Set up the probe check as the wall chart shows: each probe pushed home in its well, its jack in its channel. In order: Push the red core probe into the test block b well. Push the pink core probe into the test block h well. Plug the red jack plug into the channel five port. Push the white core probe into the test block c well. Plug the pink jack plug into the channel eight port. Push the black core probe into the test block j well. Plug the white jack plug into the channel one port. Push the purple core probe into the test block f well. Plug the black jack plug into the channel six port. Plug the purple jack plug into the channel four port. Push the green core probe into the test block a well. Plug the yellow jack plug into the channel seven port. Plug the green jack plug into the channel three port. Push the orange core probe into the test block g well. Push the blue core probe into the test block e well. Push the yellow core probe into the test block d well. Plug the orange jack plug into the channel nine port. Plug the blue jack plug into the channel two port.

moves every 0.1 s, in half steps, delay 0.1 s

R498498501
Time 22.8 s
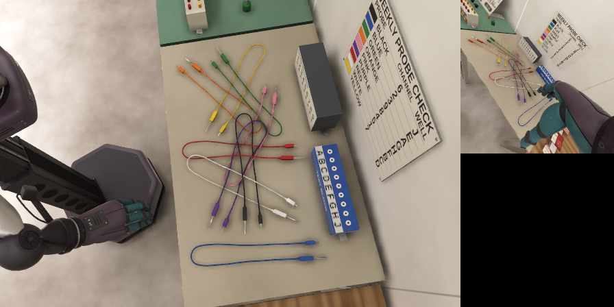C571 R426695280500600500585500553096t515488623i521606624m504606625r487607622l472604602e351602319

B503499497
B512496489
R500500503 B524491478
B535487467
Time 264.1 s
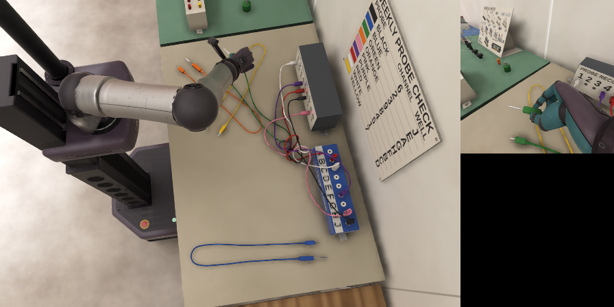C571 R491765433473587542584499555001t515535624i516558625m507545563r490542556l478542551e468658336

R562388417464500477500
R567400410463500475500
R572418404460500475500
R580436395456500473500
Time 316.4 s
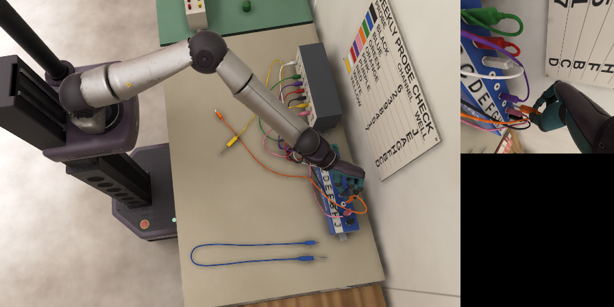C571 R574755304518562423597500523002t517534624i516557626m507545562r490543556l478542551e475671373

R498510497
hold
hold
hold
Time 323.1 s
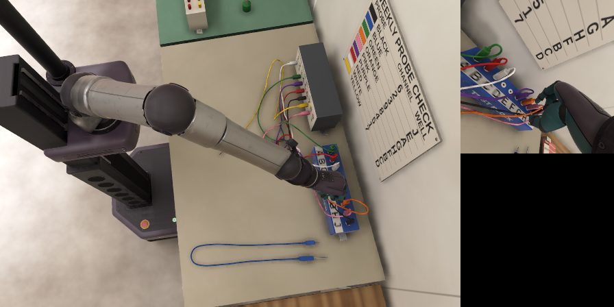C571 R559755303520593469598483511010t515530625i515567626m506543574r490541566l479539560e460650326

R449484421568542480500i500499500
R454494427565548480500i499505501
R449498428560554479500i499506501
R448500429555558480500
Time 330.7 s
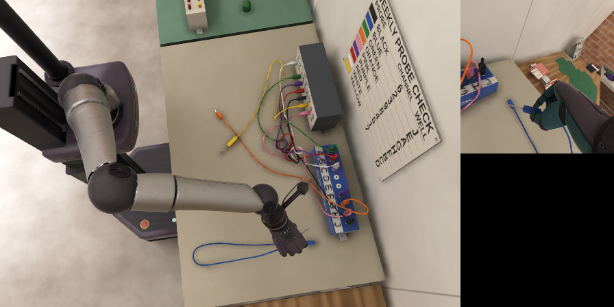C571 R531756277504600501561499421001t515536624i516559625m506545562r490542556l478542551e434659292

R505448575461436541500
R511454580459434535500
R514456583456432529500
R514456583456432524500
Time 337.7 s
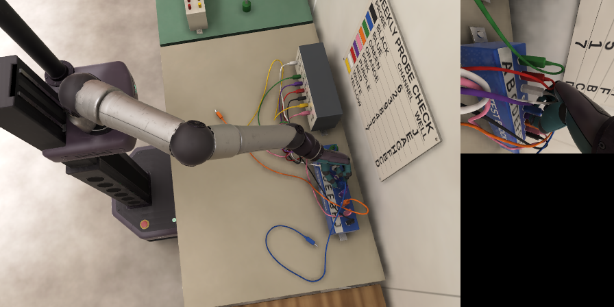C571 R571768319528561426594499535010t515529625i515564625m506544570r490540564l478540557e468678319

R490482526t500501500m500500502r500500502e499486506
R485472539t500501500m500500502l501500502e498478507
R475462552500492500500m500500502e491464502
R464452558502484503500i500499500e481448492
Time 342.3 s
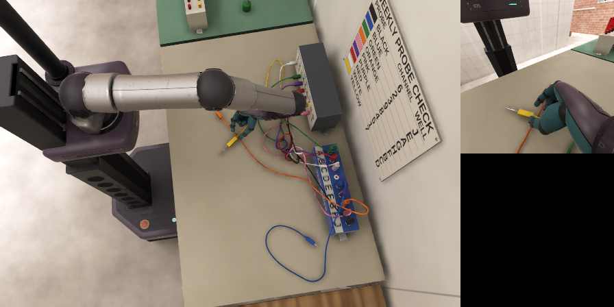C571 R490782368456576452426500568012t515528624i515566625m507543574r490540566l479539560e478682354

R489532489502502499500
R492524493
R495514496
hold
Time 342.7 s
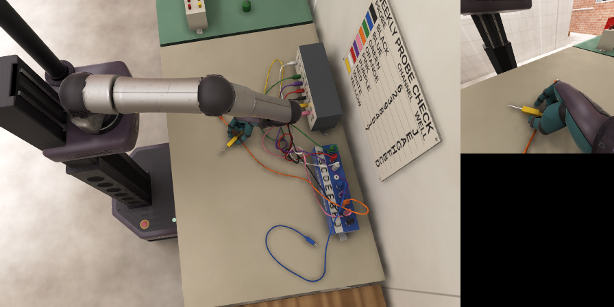C571 R487788365455576453427499569012t515527624i515566625m507543574r490540566l479539560e479685352

hold
hold
Rt500505500i500495500
R499496498
Rt500505500i500495500
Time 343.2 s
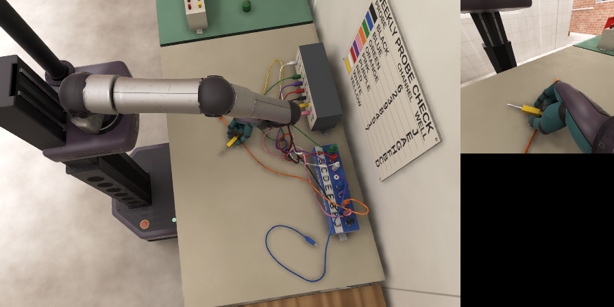C571 R487789365455576453427500569009t515529624i515564626m507543574r490540566l479539560e479685352

Rt500504500i501495500
R497498500t500504500i501495500
Rt500504500i501494500
Rt501508497i501491497m500500499r500500499l500500499
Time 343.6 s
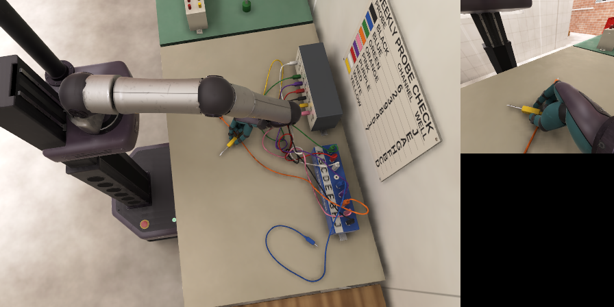C571 R487789365455576453427500569003t515533625i516560626m507543574r490540566l479539560e479685352

Rt502518493i503483492m500500497r500500497l500500497
Rt502526489i504476488
Ri504477489m500500497r500500497l501500497
Rt503524490m500500497r500500497l501501498
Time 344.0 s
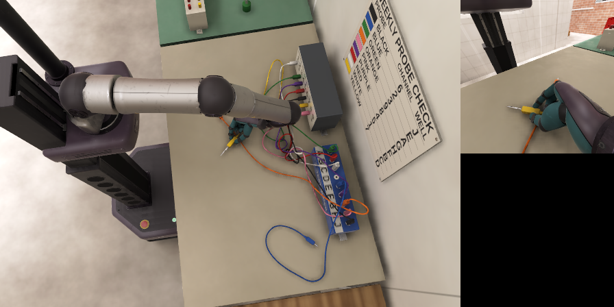C571 R487789365455577453427500569000t515535624i517558625m507543572r490540564l479539557e479685352

Rm500500497l501501498
Rm500500497r500500497l500500498
hold
Rm500500497r500501497l500500498
R499490498
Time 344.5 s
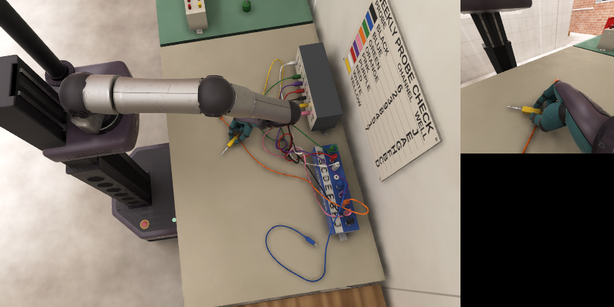C571 R487789365455576453427500569000t515535624i516558625m507543568r490540560l479540554e479685352

R499478498m500500497r500501498l500501498
R499460496502502499500
R500444490505506494500t504524490m500501498r500501498
R504428476512516486500
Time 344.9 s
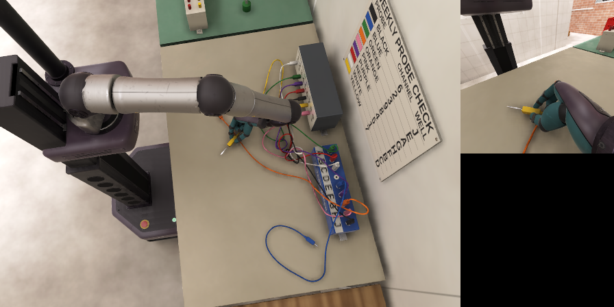C571 R487786365455577454427499569000t515535624i516558625m507543565r490541558l478541552e478683351

R508420461518528478500
R511418443527540469500m500501499r499501499l500501499
R514420431531548458500
R515420425530554451500
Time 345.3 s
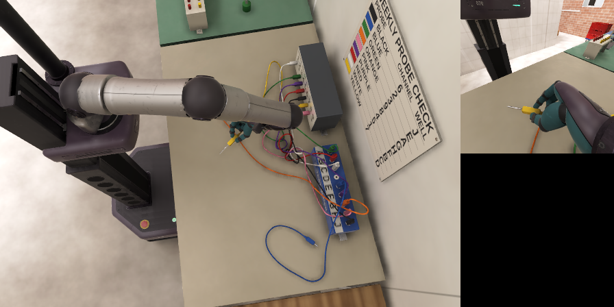C571 R489772359461587470440500580001t515535624i516558625m507545563r490542556l478542551e469663334

R517420424528556448500
R520424428522558447500
R528430432517560447500
R537436441512562447500
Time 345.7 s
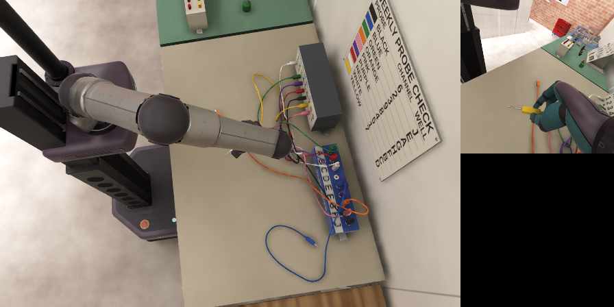C571 R494760348483598494469501595001t515535624i516558625m507545563r489542556l478542551e450646316

R547442446508564448500
R554446453502564450500
R558448457496566450500e417452478
R562448462492566451500e423458486
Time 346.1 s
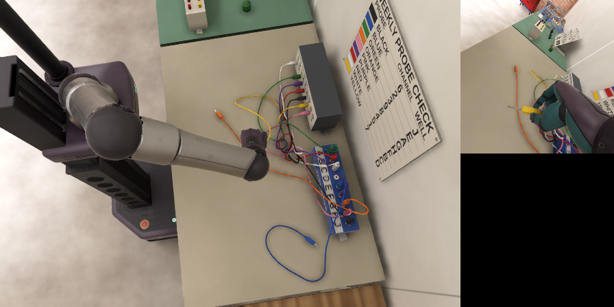C571 R503750339512599499506501600001t515535624i516558625m507545563r489542556l478542551e434637309

R562450462488566451500e432466487
R563450464484566454500
R564452465480566455500
R569454469475568458500
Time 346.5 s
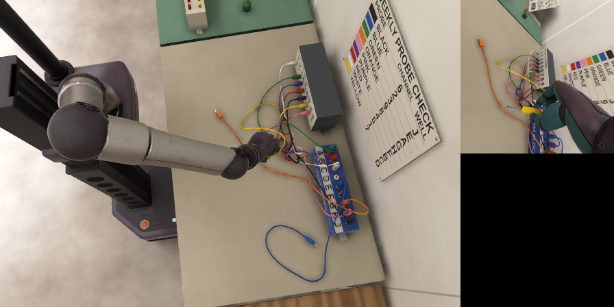C571 R514743333533593485539501592001t515535624i516558625m507545563r489542556l478542551e426632308

R580456473473568462500
R599462481473566468500t505524490r500501500
R618468492472564474500e593514554
R640474500474564480500e625522583
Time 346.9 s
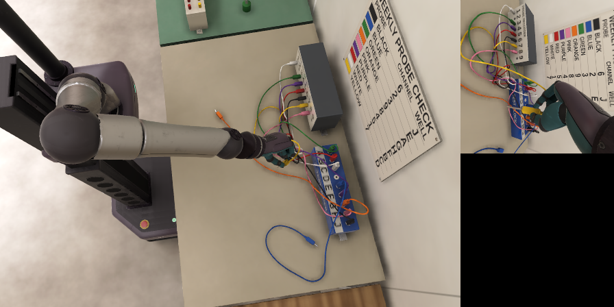C571 R527736326541581458571501570001t515535624i516558625m507545563r489543556l478542551e426632308

R650478508475564484500e639538597
R651484512477558487500t502524490i504476489e639556597
R642494516480550490500e629574587
R623510518485536494500
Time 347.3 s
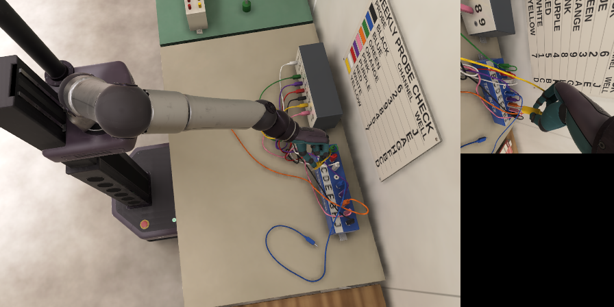C571 R554731325526569432593500536001t515535624i517558625m507545563r490543556l478542551e452641325

R603526519489522496500
R575544515
R550556512
R526562508499500498500
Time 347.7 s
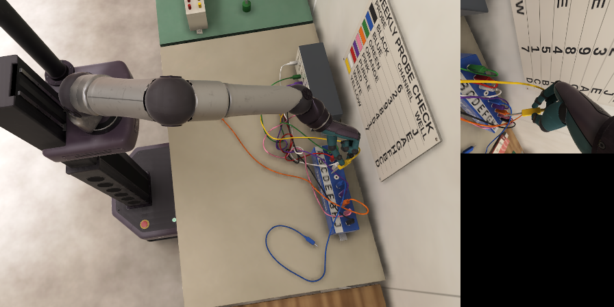C571 R570736326517564426597501523000t511536623i519557625m507545563r490543556l478542551e464653332

R511560504
R502546503
R498530501
hold
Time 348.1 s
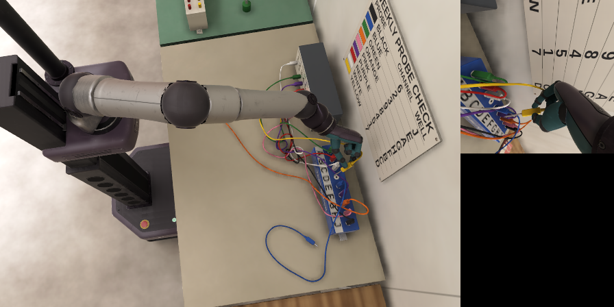C571 R572744327518564425597500523000t511536623i519557625m507545563r490543556l478542551e467658333

hold
hold
hold
R497488500502500496500
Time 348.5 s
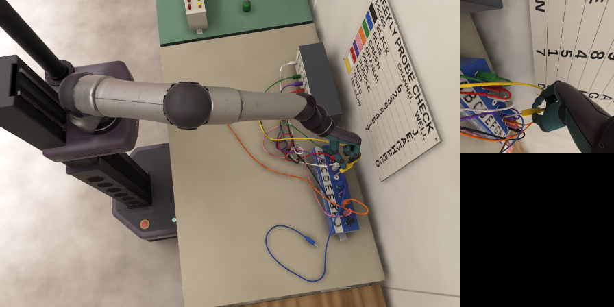C571 R572746327518564425597500524000t511536623i519557625m507545563r490543556l478542551e468659333

R496474501507500492500
R494458499511500484500e480478478
R492450496514498476500
R491458495517500469500
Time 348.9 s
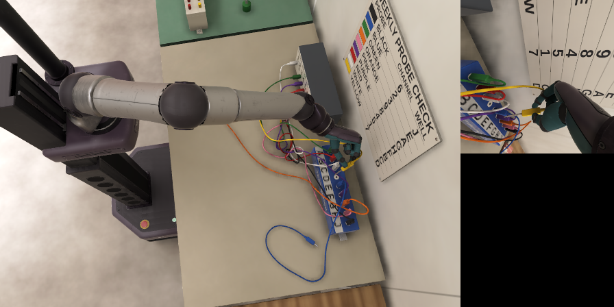C571 R572742327522566428597494523000t511536623i519557625m507545563r490543556l478542551e466657332

R489468496519500462500
R489484499517500459500
R489494499514500459500
R492510499510502467500
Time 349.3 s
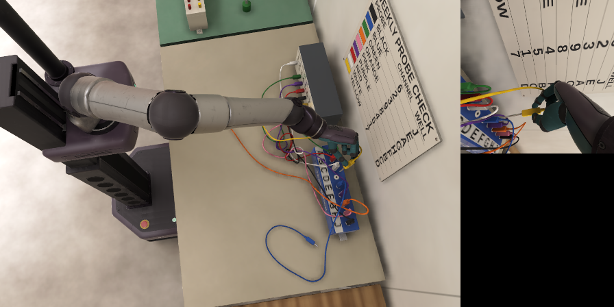C571 R571737327538566435592469522000t511536623i519557625m507545563r490543556l478542551e461655324

R494526499507502477500
R496540501
R496546501e515542491
R496542501
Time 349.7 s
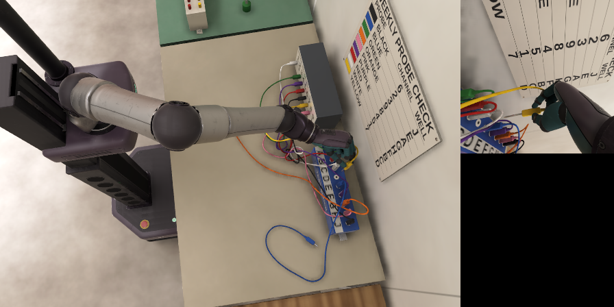C571 R571743327544564437589459520000t511536623i519557625m507545563r490543556l478542551e463661321

R496532501
R497518500
hold
hold
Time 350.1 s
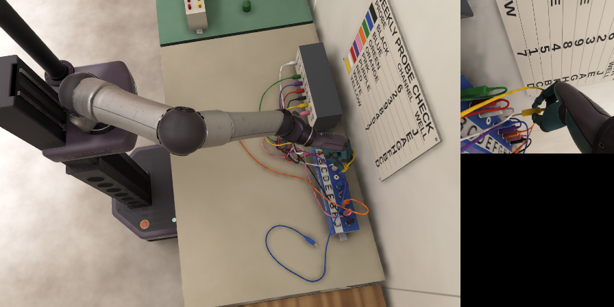C571 R570747327544564437589459520000t511536623i519557625m507545563r490543556l478542551e464664321

hold
R496508501
R494520502500500497500
R494530502
R496536501
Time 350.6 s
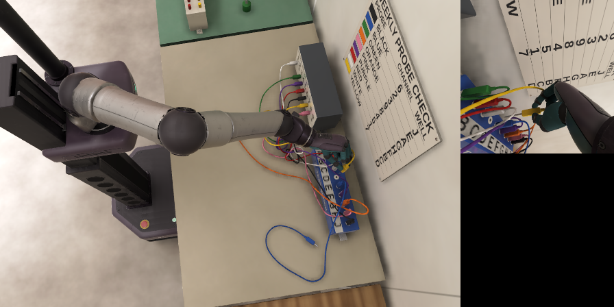C571 R570749327544564437589458520000t511536623i519557625m507545563r490543556l478542551e465666321

R497532500
R497524500
hold
hold
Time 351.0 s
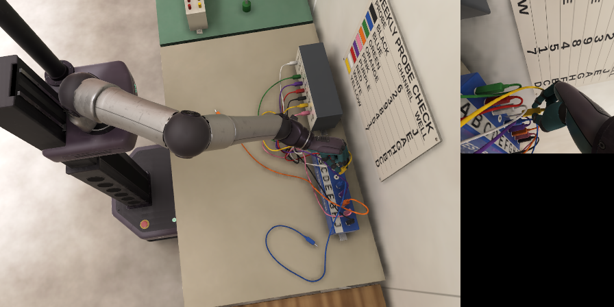C571 R570755327544564437588458520000t511536623i519557625m507545563r490543556l478542551e466670321

hold
hold
R498502501
R498506501
R498508501
